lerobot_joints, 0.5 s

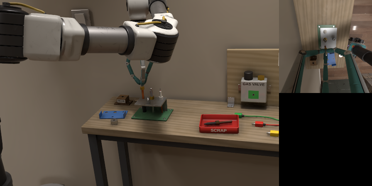R joints 73 28 -64 70 -109 102 54, 618 -125 130, -4 2 -100, -95 30 5, 4, tips 0 -7 199, 8 5 199, -8 5 199. Torso joints 421. Base. Camera -429 -867 597, 75 55 -37, 55 -83 -10
{"j1.pos": 73.3, "j2.pos": 28.5, "j3.pos": -64.1, "j4.pos": 69.7, "j5.pos": -108.6, "j6.pos": 101.9, "j7.pos": 53.6, "grip.pos": 2, "thumb_x.pos": 0.0, "thumb_y.pos": -6.8, "thumb_z.pos": 198.8, "index_x.pos": 7.9, "index_y.pos": 5.3, "index_z.pos": 198.8, "middle_x.pos": -7.9, "middle_y.pos": 4.8, "middle_z.pos": 198.9, "t1.pos": 420.6, "forward.pos": 0.0, "left.pos": 0.0, "turn_left.pos": 0.0}

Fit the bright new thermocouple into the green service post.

{"j1.pos": 72.2, "j2.pos": 28.5, "j3.pos": -64.5, "j4.pos": 69.5, "j5.pos": -109.2, "j6.pos": 100.5, "j7.pos": 53.4, "grip.pos": 0, "thumb_x.pos": 0.0, "thumb_y.pos": 3.2, "thumb_z.pos": 195.5, "index_x.pos": -7.9, "index_y.pos": -2.1, "index_z.pos": 191.9, "middle_x.pos": 8.1, "middle_y.pos": -3.3, "middle_z.pos": 191.9, "t1.pos": 420.6, "forward.pos": 0.1, "left.pos": 0.0, "turn_left.pos": 0.0}
